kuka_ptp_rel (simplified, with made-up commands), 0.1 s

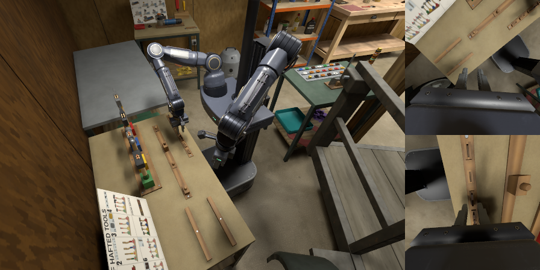R joints 11 71 33 114 -92 51 3, 362 -54 806, 0 0 -100, 100 0 0, 23. L joints 37 7 6 101 -9 60 -74, 374 427 1086, 12 -12 -99, -71 -71 0, 23. Torso joints 592. Base. Camera 622 800 1746, -30 -60 -74, -89 45 -1

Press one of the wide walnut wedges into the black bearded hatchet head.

R: PTP_REL {A1 0.01, A2 0.93, A3 -0.78, A4 -0.58, A5 -0.96, A6 -0.51, A7 0.30}
